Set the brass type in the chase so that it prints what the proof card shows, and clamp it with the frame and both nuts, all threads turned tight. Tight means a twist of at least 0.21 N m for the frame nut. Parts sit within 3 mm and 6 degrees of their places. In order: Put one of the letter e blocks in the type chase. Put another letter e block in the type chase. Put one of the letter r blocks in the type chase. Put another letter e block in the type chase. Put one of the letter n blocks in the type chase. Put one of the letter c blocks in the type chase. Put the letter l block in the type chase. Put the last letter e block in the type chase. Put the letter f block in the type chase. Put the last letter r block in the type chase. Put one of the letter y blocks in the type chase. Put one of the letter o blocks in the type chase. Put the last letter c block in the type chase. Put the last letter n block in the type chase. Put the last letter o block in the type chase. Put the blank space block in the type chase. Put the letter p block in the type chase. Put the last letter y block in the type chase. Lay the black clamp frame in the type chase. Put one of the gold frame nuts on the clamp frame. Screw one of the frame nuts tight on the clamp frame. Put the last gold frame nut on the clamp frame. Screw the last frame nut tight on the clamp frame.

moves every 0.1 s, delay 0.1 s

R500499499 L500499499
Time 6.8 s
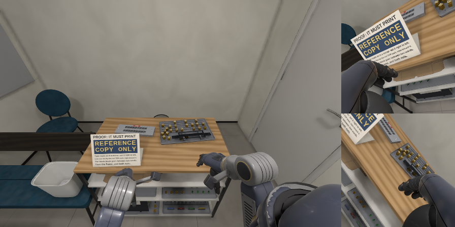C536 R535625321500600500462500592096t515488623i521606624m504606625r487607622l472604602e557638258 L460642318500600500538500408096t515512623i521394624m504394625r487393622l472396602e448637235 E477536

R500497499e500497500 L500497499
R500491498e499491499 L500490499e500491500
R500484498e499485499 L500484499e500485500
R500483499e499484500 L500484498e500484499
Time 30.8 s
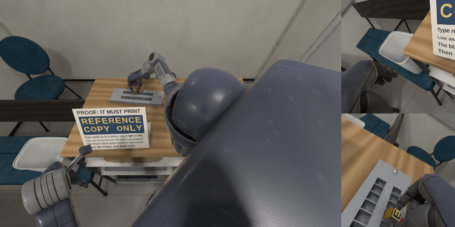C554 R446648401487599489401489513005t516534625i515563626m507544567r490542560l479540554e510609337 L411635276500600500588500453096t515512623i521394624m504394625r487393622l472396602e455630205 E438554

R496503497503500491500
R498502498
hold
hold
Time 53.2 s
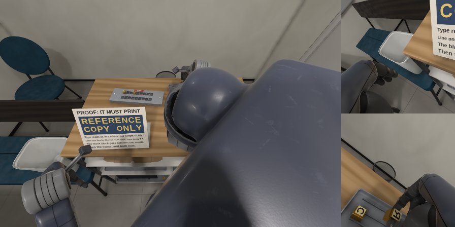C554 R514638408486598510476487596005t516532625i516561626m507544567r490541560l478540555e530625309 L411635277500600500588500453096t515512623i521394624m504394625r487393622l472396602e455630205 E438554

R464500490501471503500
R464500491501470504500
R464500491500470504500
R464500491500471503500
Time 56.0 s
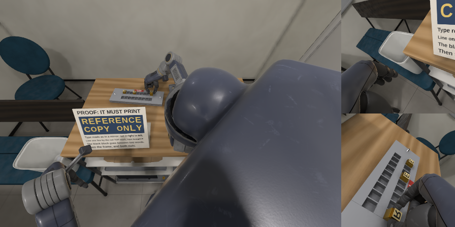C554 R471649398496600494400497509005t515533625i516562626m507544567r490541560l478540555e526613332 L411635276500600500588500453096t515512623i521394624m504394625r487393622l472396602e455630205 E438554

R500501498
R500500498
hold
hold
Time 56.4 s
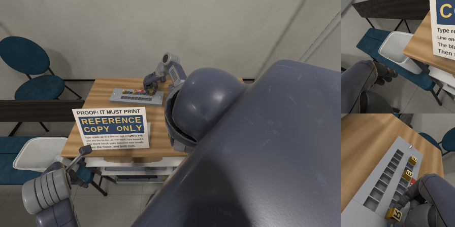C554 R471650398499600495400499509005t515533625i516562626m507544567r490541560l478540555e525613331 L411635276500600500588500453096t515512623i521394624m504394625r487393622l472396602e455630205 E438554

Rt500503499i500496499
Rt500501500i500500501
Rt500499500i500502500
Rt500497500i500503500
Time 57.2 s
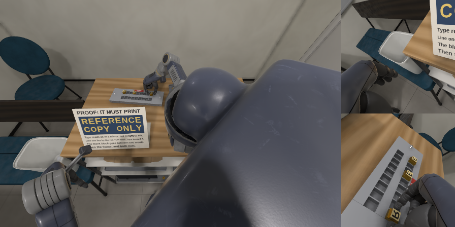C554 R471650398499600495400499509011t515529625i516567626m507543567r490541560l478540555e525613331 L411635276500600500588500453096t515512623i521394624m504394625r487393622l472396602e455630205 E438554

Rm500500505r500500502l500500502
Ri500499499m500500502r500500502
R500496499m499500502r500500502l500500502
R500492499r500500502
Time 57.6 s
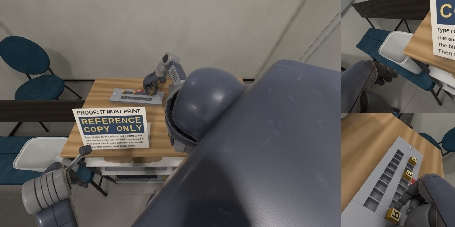C554 R471650398499600495400499509013t515527625i515567626m507543573r490541563l478540558e525613331 L411635276500600500588500453096t515512623i521394624m504394625r487393622l472396602e455630205 E438554

R500486498
R501480498r500499501l501499501
R505480500500502500500r500499501e506495504
R512486500500507500500
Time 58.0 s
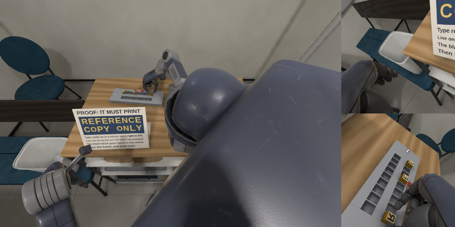C554 R471644398499600496400499510013t515527625i515567625m506543574r490540565l478540559e527612333 L411635276500600500588500453096t515512623i521394624m504394625r487393622l472396602e455630205 E438554

R520492500500512500500
R528494501500516500500
R535495502500520500500
R540496502500524500500
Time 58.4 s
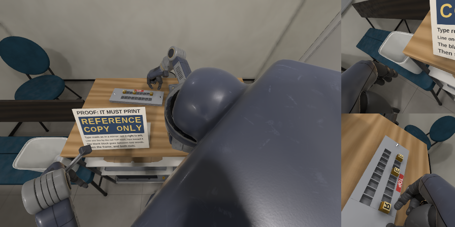C554 R479640398498600496403499526013t515527625i515567625m506543574r490540566l479539559e530614329 L411635276500600500588500453096t515512623i521394624m504394625r487393622l472396602e455630205 E438554

R542497503501527499500
R543497503501528499500
R543497502500529500500
R542498502500529499500
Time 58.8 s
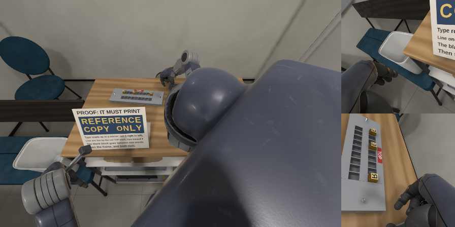C554 R497639400497600498421499562013t515527625i515567625m506543574r490540566l479539559e534620319 L411635276500600500588500453096t515512623i521394624m504394625r487393622l472396602e455630205 E438554

R542499502500529499500
R542499503500529499500e493508488
R543498503500529499500e487507492
R542499502500529499500e490505494
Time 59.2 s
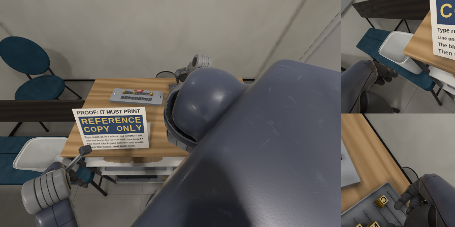C554 R516639402496600499457499590013t515527625i515567625m506543574r490540566l479539559e532624312 L411635277500600500588500453096t515512623i521394624m504394625r487393622l472396602e455630205 E438554

R542500502500530499500
R543499503500530498500
R543500503500529498500
R542500503500529499500
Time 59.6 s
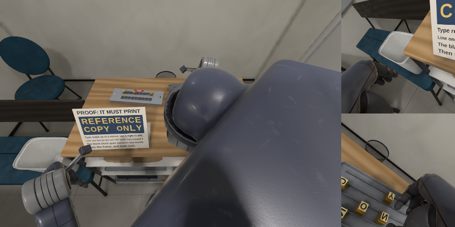C554 R538639403498600500507500600013t515527625i515567625m506543574r490540566l479539559e530625310 L411635277500600500588500453096t515512623i521394624m504394625r487393622l472396602e455630205 E438554

R542500503500529499500
R542500503500529499500
R542501503500529499500
R542501503500529499500
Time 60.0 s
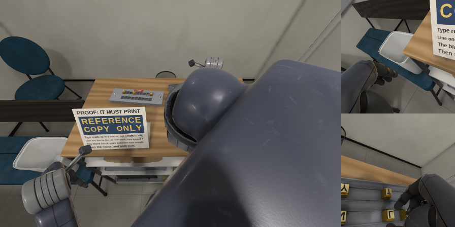C554 R554639405498600501545500589013t515527625i515567625m506543574r490540566l479539559e530624313 L411635277500600500588500453096t515512623i521394624m504394625r487393622l472396602e455630205 E438554

R542501503499529499500e509489516
R542502503499530499500e511487518
R542503503500529499500
R539503503500528499500
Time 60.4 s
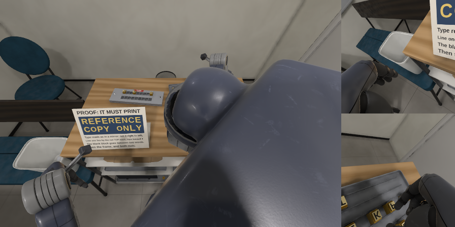C554 R573640406499600500580500560013t515527625i515567625m506543574r490540566l479539559e534619320 L411635277500600500588500453096t515512623i521394624m504394625r487393622l472396602e455630205 E438554

R535503502500526499500
R529503502500522500500
R521504501500517500500
R514504500500513499500
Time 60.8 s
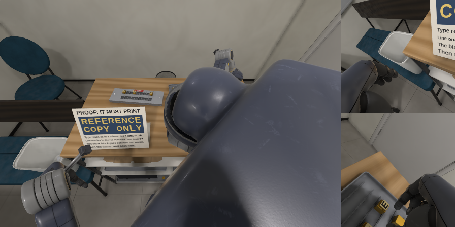C554 R589642408500600500597500525013t515527625i515567625m506543574r490540566l479539559e537611329 L411635276500600500588500453096t515512623i521394624m504394625r487393622l472396602e455630205 E438554

R508503499500509499500
hold
hold
hold
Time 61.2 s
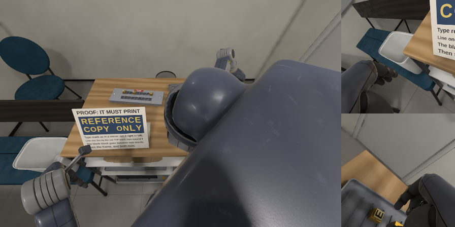C554 R593644408500600500599500512013t515527625i515567625m506543574r490540566l479539559e538608332 L411635276500600500588500453096t515512623i521394624m504394625r487393622l472396602e455630205 E438554

R499504506
R499510512500499500500
R499513510
R499513505
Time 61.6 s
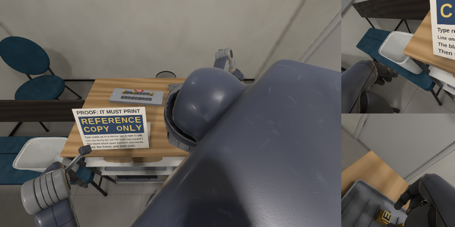C554 R592647412500600500599500513013t515527625i515567625m506543574r490540566l479539559e538606334 L411635276500600500588500453096t515512623i521394624m504394625r487393622l472396602e455630205 E438554

R500511501
R500508499
hold
hold
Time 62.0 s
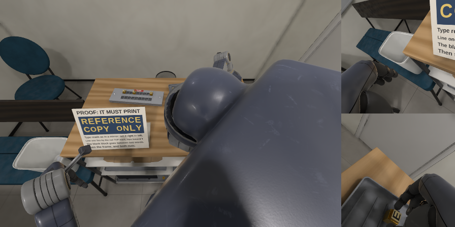C554 R592652413500600500599500513013t515527625i515567625m506543574r490540566l479539559e538605335 L411635276500600500588500453096t515512623i521394624m504394625r487393622l472396602e455630205 E438554

hold
Rt500506499i500496500
hold
Rt500505500i500496500
Rt500503500i500496500
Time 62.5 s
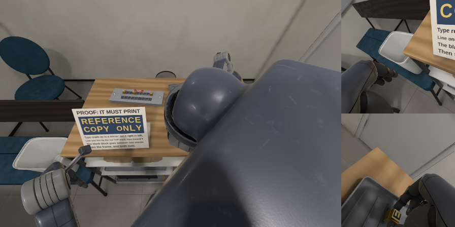C554 R592652413500600500599500513007t515531624i515563625m506543574r490540566l479539559e538605334 L411635276500600500588500453096t515512623i521394624m504394625r487393622l472396602e455630205 E438554

Rt500498500i500495500
Rt500501500i500499500
Rt501506498i501496498m500500499r500500499l500500499
Rm500500497r500500497l500500497
Rt500507499i500496499
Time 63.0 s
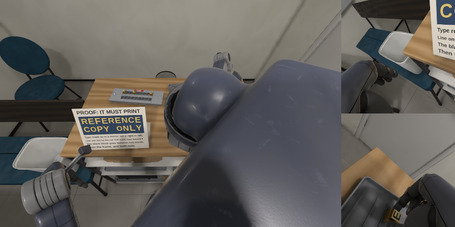C554 R592652413500600500599500513006t515532624i516561625m506543574r490540565l479539559e538605334 L411635276500600500588500453096t515512623i521394624m504394625r487393622l472396602e455630205 E438554

Ri500495499m500500497r500500497l501500497
Rm500500497r500501498l500501498
Rm500500497r500501498
hold
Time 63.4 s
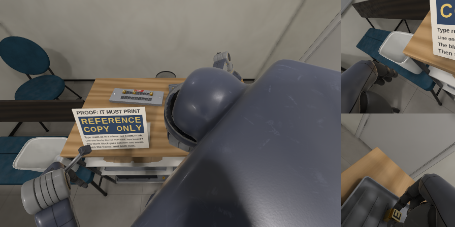C554 R592652413500600500599500513005t515532625i515562625m506544570r490540562l479539556e538605334 L411635276500600500588500453096t515512623i521394624m504394625r487393622l472396602e455630205 E438554

R501497498
R501492498m500500499r499501499l500500499
R500486499
R500480499
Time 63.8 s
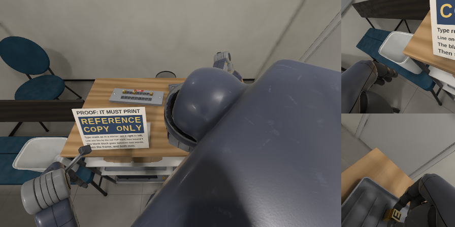C554 R592651412500600500599500513005t515532625i515562625m506544568r490541561l478540555e538605334 L411635276500600500588500453096t515512623i521394624m504394625r487393622l472396602e455630205 E438554

R495480498500498500500
R488485497500493500500
R478491497501488500500
R469493496502484499500
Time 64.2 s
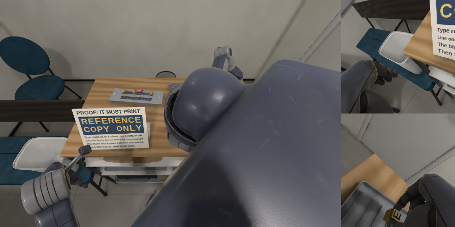C554 R589643412501600500598499517005t515532625i515562625m506544568r490542560l478540554e537607333 L411635276500600500588500453096t515512623i521394624m504394625r487393622l472396602e455630205 E438554

R461494495502480499500e490523477
R456495494502476499500
R455495493502473500500
R453495494503471500500
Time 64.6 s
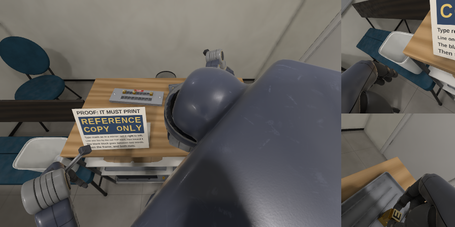C554 R570641410502600504586496550005t515532625i515562625m506544568r490542560l478540554e531619321 L411635276500600500588500453096t515512623i521394624m504394625r487393622l472396602e455630205 E438554

R453496494503471500500
R454497494503471501500
R454497494503471501500
R454497494503471501500
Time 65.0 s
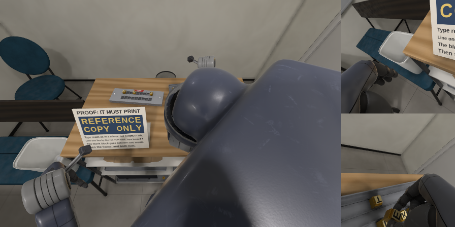C554 R549639409499600509556493583005t515532625i515562625m506544568r490542560l478540554e527625311 L411635276500600500588500453096t515512623i521394624m504394625r487393622l472396602e455630205 E438554

R454497494503470502500
R454498494503470502500e500504489
R455498494503471503500e502503492
R455498494502471503500
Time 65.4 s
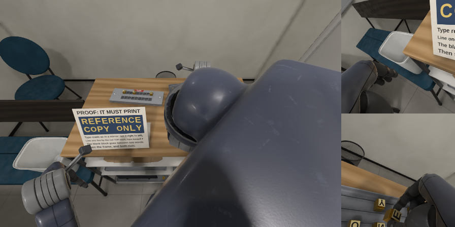C554 R528639406493599511514490599005t515532625i515562625m506544568r490542560l478540554e526627306 L411635277500600500588500453096t515512623i521394624m504394625r487393622l472396602e455630205 E438554

R454498495502471503500
R454499495502471503500
R455499495502470504500
R454499495501470504500
